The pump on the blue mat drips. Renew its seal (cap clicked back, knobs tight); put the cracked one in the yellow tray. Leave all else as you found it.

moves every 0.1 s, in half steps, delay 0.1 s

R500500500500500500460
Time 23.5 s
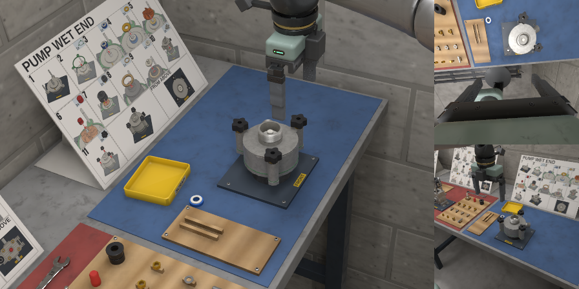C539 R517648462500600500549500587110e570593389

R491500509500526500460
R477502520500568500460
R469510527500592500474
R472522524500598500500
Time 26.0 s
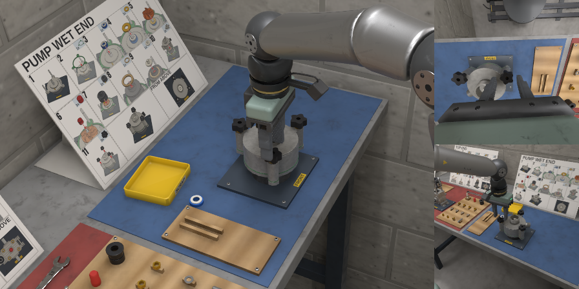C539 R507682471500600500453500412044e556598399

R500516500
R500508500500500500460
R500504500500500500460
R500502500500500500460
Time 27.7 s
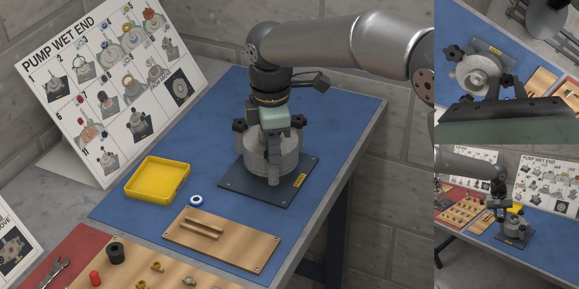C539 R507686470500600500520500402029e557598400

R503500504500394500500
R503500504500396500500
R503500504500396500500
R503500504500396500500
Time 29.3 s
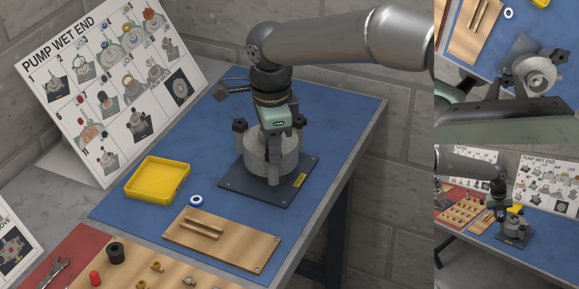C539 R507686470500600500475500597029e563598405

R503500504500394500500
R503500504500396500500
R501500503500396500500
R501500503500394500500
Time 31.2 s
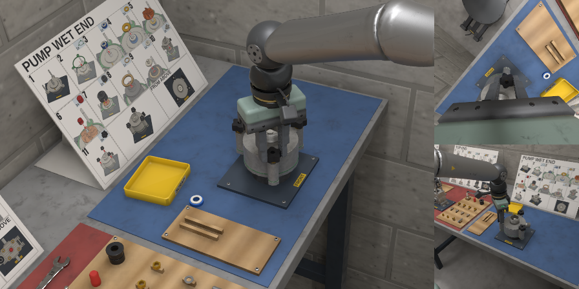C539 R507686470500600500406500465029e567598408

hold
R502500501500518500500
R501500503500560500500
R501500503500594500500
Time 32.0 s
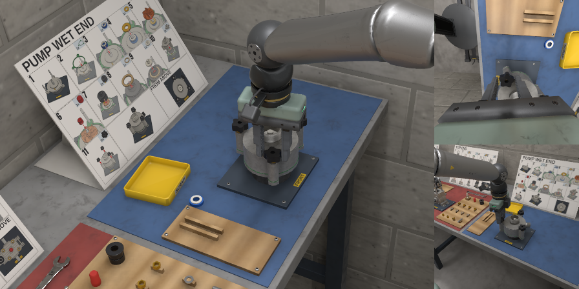C539 R508686471500600500411500546038e565598407

R500500500501608498500
R500500500501608498500
R500500500500608500500
R500500500500610500500
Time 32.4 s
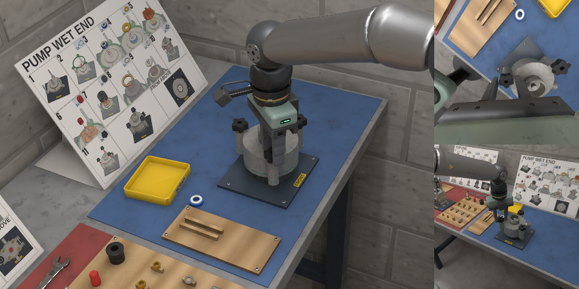C539 R508686471500600500474500597038e563598405

R500500500500610500500
R500500500500608500500
R500500500500608500500
R500500500500608500500
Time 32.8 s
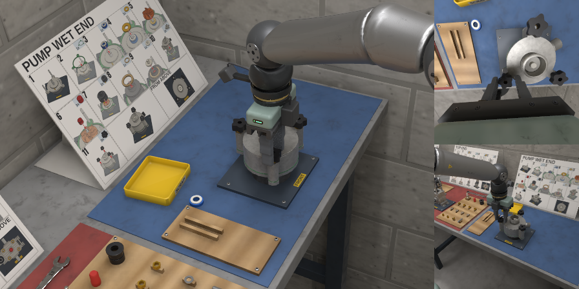C539 R508686471500600500555500584038e561598404

R500500500500608500500
R500500500500608500500
R500500500500608500500
R500500500500608500500
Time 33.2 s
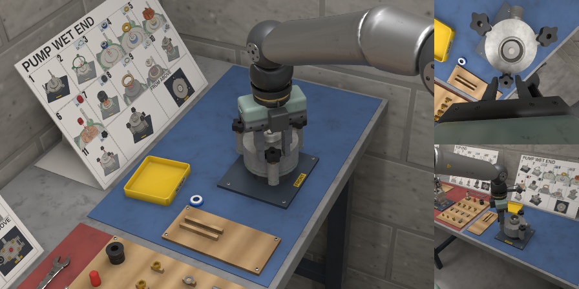C539 R508686471500600500599500516038e560598402

R500500500500610500500
R500500500500610500500
R500500500500608500500
R500500500500608500500
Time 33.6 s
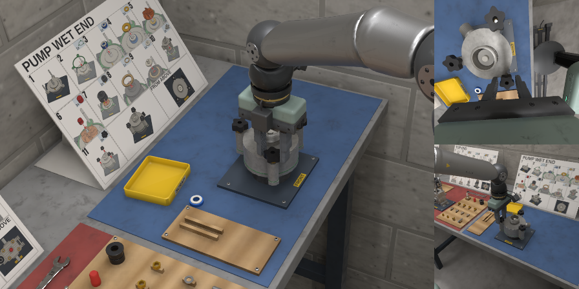C539 R508686471500600500577500437038e558598401

R500500500500608500500e498500499
R500500500500590500500
R502500501500548500500
R498500499500514500500
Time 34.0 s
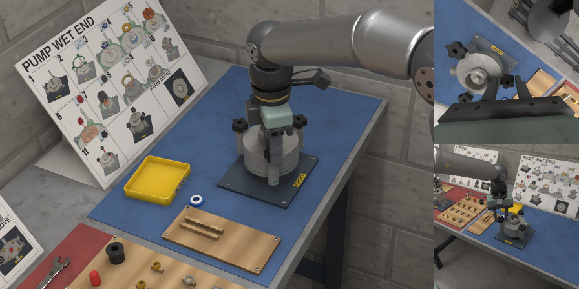C539 R508686471500600500511500401038e557598401

hold
R500500500500500500463
hold
hold
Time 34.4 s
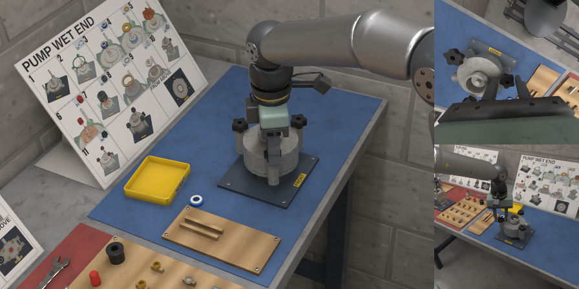C539 R508686470500600499504499400029e557598401

hold
R501500503500482500500
R501500503500442500500
R501500503500408500500
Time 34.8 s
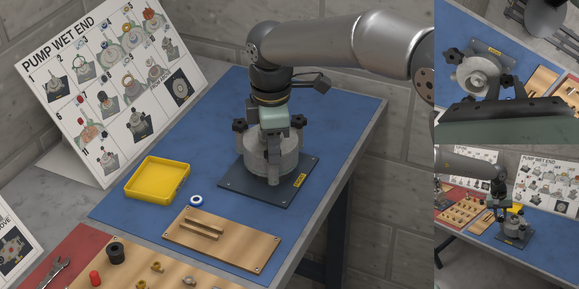C539 R508686470500600500509499400029e557598401

R501500503500396500500
R501500503500396500500
R501500503500394500500
R501500503500394500500
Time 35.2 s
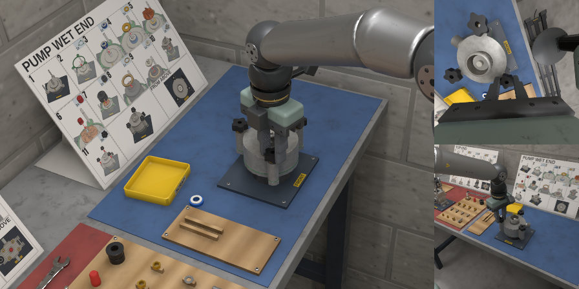C539 R507686470500600500574499433029e558598401

R501500503500394500500
R501500503499394502500
R501500503499394502500
R501500503500394500500
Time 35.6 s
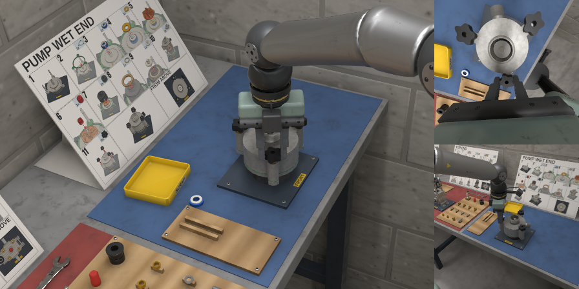C539 R507686470500600500600500507029e559598403

R501500503500394500500
R503500504500394500500
R503500504499394502500
R503500504499394502500
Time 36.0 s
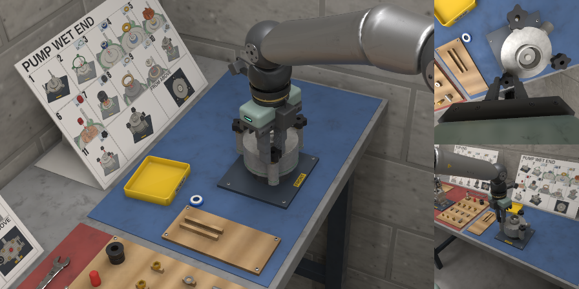C539 R507686470501600500564500577029e561598404

R503500504500394500500
R503500504500396500500
R503500504499396502500
R503500504499394502500e514502512
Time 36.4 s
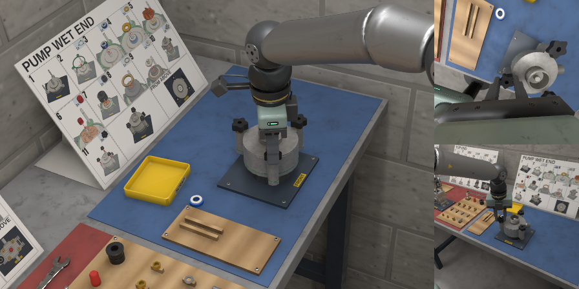C539 R507686470500600500490500599029e562598404

R503500504500394500500
R503500504500394500500
R503500504500394500500
R503500504500394500500
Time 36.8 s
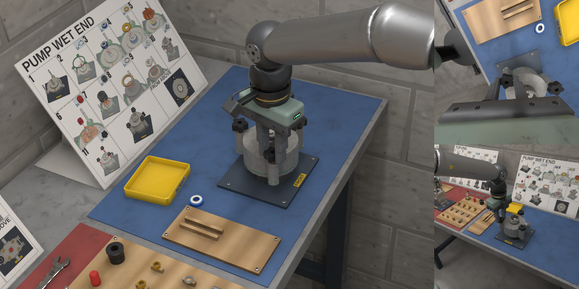C539 R507686470500600500421500562029e564598406

R502500505500394500500
R502500505500394500500
R502500505500394500500
R502500505500412500500
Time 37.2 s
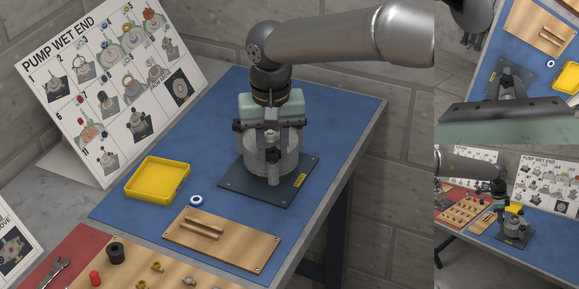C539 R507685470500600500401500486029e566598408

R502500505500452500500
hold
hold
R500500500
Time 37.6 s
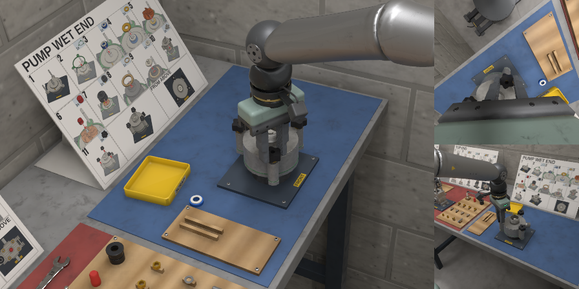C539 R507685470500600500415500448029e567599408

hold
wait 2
R499500502500500500510
R500500500500500500509
hold
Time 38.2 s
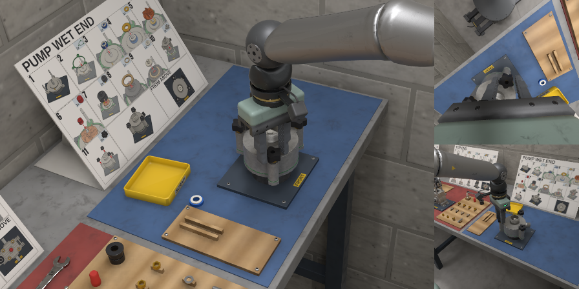C539 R507685470500600500415500448039e567599408

R502500501500528500500
R501500503500574500500
R501500503500600500500
R499500502500608500500
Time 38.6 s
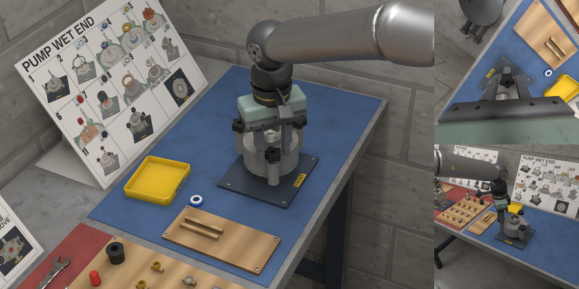C539 R508685470500600500402500482038e566599408

R499500502500610500500
R500500500501608498500
R500500500501608498500
R500500500500608500500
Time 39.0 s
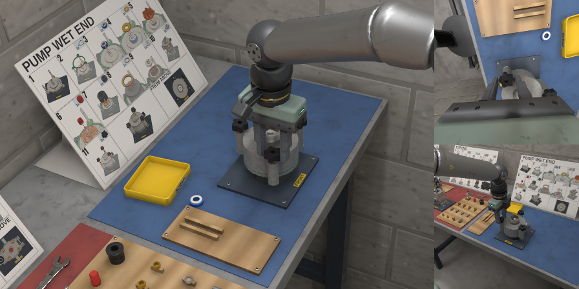C539 R508686471500600500421500561038e564598406

R500500500500608500500
R500500500500608500500
R498500499500608500500
R500500500500608500500
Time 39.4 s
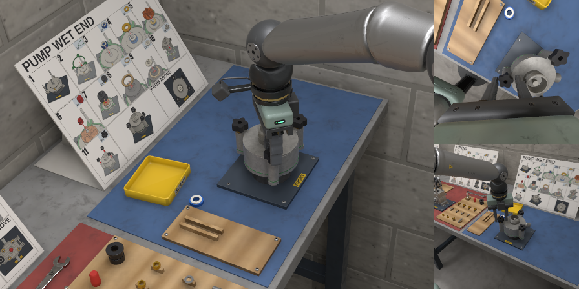C539 R508686471500600500492500600038e562598405

R500500500500608500500
R500500500500610500500
R500500500500610500500
R500500500500608500500
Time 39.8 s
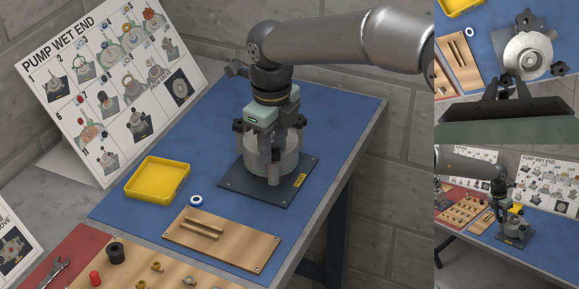C539 R508686471500600500569500572038e561598403

R500500500500608500500
R500500500500608500500
R500500500500608500500
R500500500500608500500
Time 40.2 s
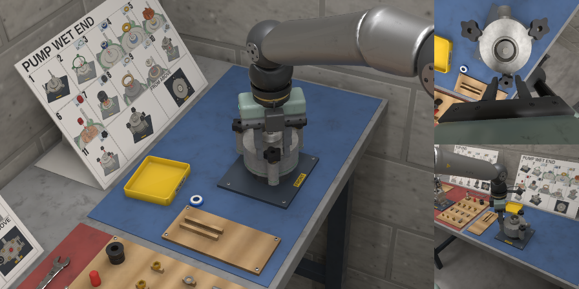C539 R508686471500600500600500497038e559598402

R500500500500608500500
R500500500500608500500
R500500500500608500500
R500500500500608500500e498500499
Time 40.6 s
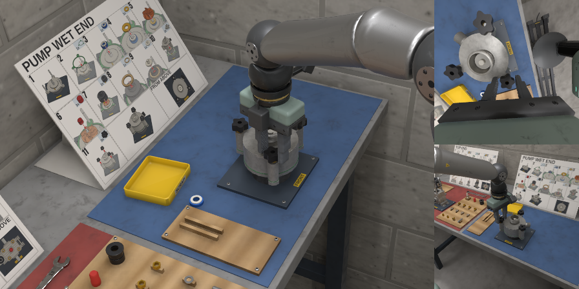C539 R508686471500600500565500424038e557598401

R500500500500580500500
R502500501500536500500
hold
R500500500500500500463
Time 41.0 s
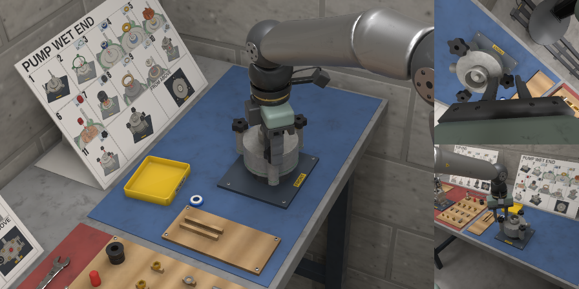C539 R508686471500600500523500403038e557598401

hold
hold
hold
hold
R498500504500472500500
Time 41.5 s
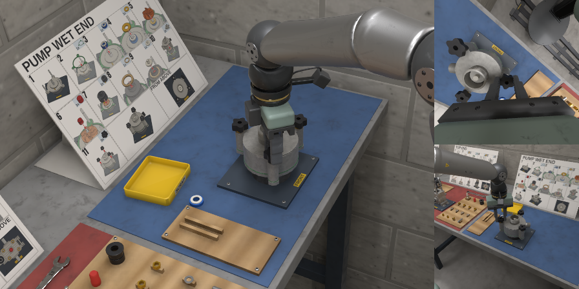C539 R508686470500600499523499403029e557598401

R498500504502430501500
R499498502502406501500
R499498502500400500500
R499498502500398500500
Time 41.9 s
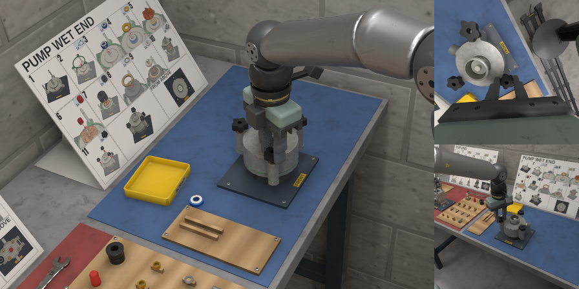C539 R508686470500600500562500422029e558598401

R499500502499398502500
R501500503499400502500
R502500501500400500500
R502500501500400500500
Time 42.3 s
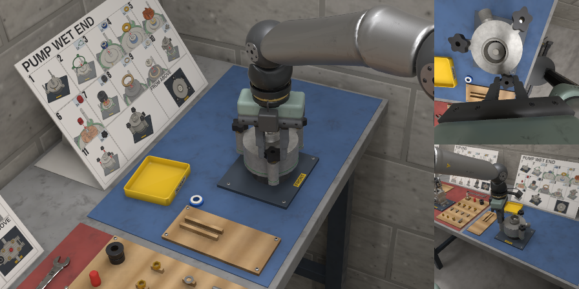C539 R507686470500600500599500488029e559598402

R502500501500400500500
R502500501500400500500
R502500501500400500500
R504500502500400500500
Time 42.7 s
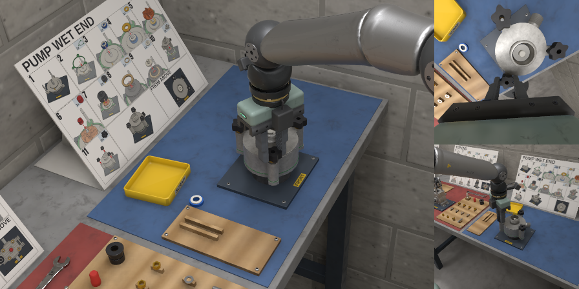C539 R507685470500600500579500561029e560598403

R504500502500400500500
R504500502500400500500
R504500502498400499500
R504500502498400499500
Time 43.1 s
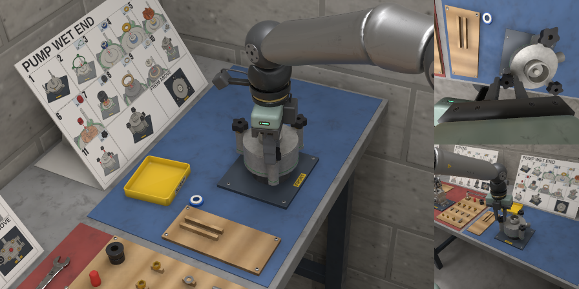C539 R507685470500600500514500599029e562598404

R504500504500400500500
R504500504500400500500
R504500504500400500500e512502513
R504500504500400500500
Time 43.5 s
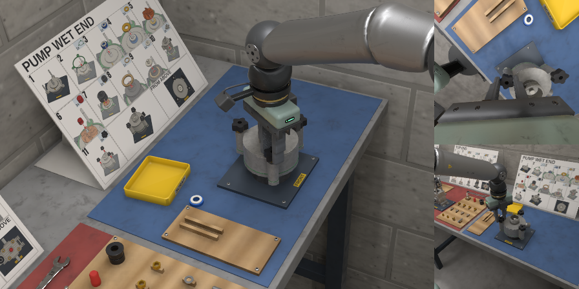C539 R507685470500600500441500581029e563598405

R504500506500400500500
R504500506500400500500
R502500505500400500500
R502500505500400500500
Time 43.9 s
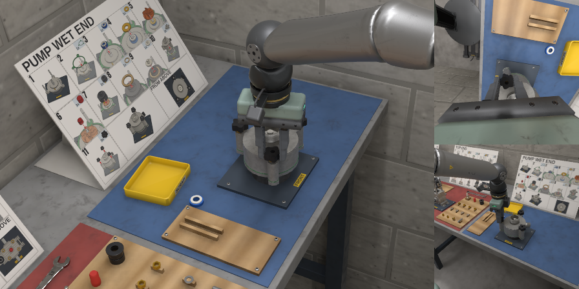C539 R507685470500600500401500516029e565598407

R502500505500400500500
R502500505500426500500
R502500505500468500500
hold
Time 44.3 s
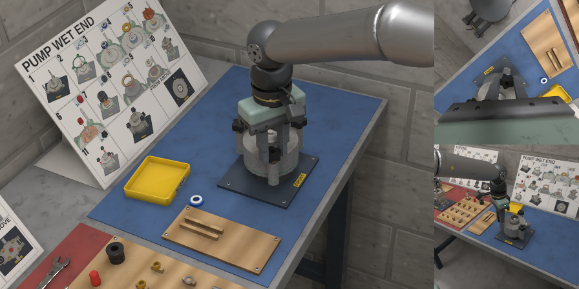C539 R508685470500600500414500450029e567598408

hold
R500500500500500500500
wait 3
R500500500500500500510
R500500500500500500509
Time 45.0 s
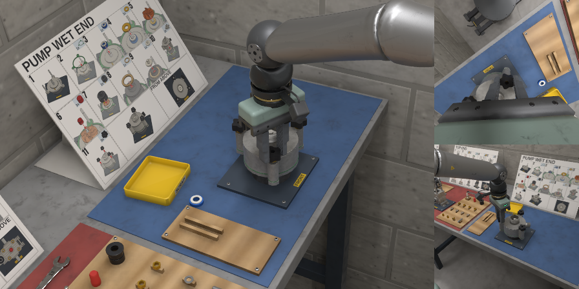C539 R508685470500600500416500446029e567598408

hold
hold
R500500500500506500500
R501500503500544500500
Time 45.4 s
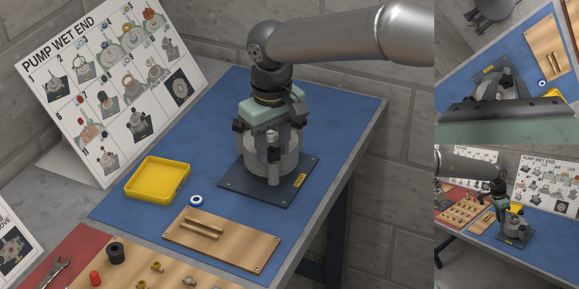C539 R508685470500600500415500447038e567598408

R500500504501586498500
R498500504501604498500
R499500502500608500500
R502498501500610500500
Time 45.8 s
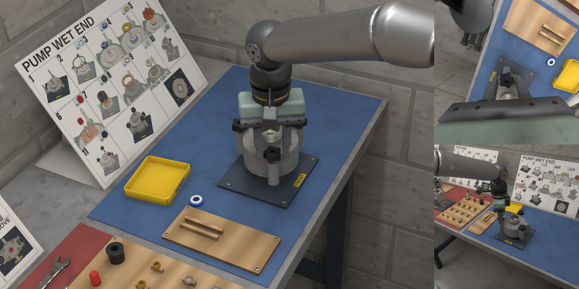C539 R507685471500600500400500508038e565598407

R500500500500610500500
R500500500500608500500
R500500500500608500500
R500500500500608500500
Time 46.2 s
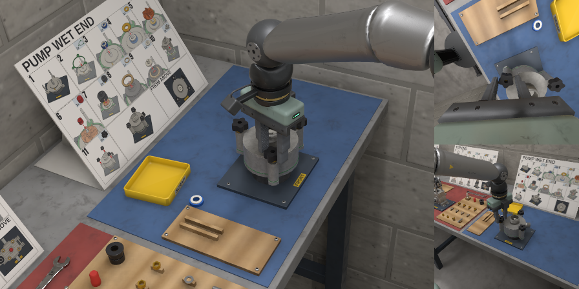C539 R508685471500600500440500580038e563598406

R500500500500608500500
R500500500500608500500
R500500500500608500500
R500500500500610500500
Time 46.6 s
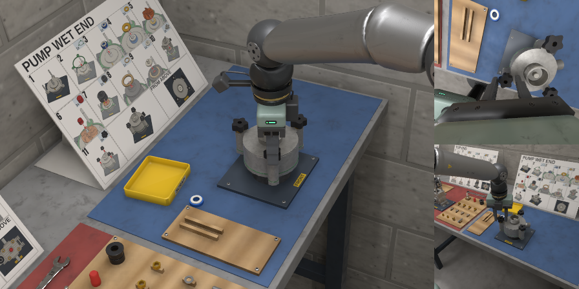C539 R508685471500600500519500598038e562598404

R500500500498610499500
R500500500498608499500
R500500500500608500500
R500500500500608500500
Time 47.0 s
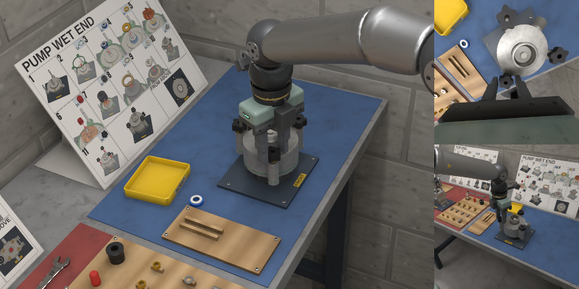C539 R508685471500600500586500551038e560598403

R500500500500608500500
R500500500500608500500
R500498500500608500500
R500500500500608500500
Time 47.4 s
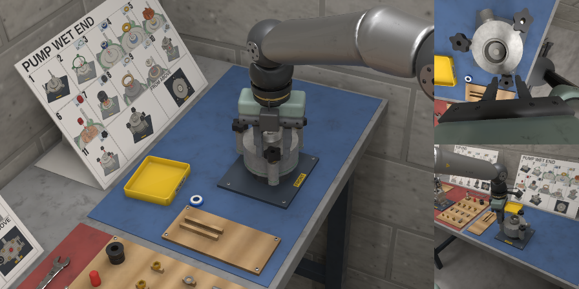C539 R508685471500600500596500471038e559598401

R500500500500608500500
R500500500500608500500
R500500500500604500500
R500500500500568500500
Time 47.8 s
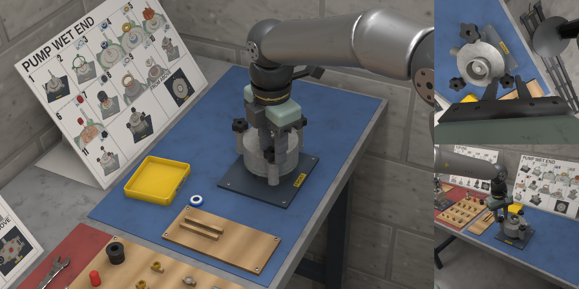C539 R508685471500600500543500410038e557598400

hold
hold
R500500500500500500463
hold
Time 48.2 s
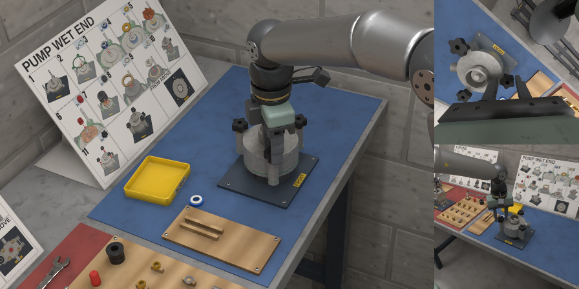C539 R508685471500600500524500403038e556598400

hold
hold
R498500504500494500500
R498500504500458500500
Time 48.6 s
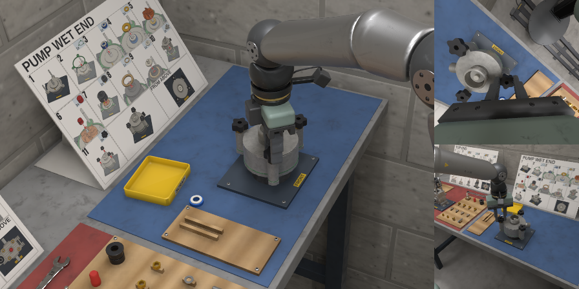C539 R508685470500600499524499403029e556598400

R499500502502416501500e512500508
R499500502502394501500
R499500502500390500500
R499500502500392500500
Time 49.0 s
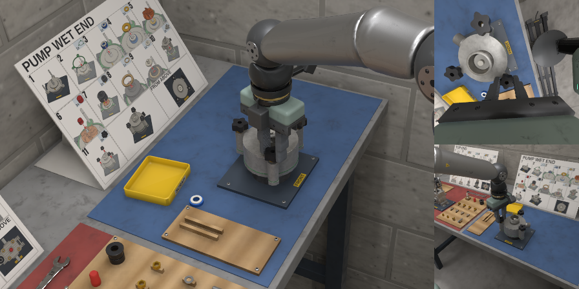C539 R508685470500600500577500437029e558598401

R499500502500392500500
R500500500500390500500
R502500501499392502500
R502500501500392500500
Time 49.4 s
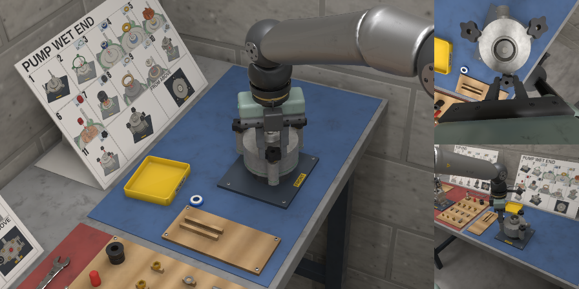C539 R507685471500600500599500515029e559598402

R502500501500392500500
R502500501500392500500
R504500502500392500500
R504500502500392500500
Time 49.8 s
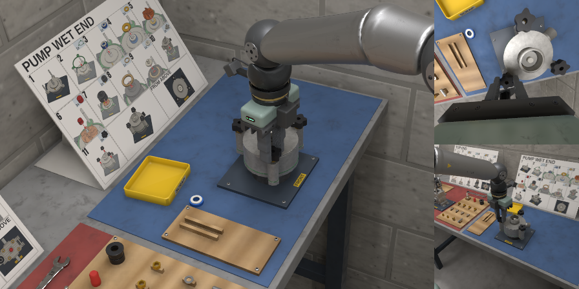C539 R507685470500600500555500583029e560598403

R504500502500392500500
R504500502500392500500
R505500503500392500500
R504500504500392500500
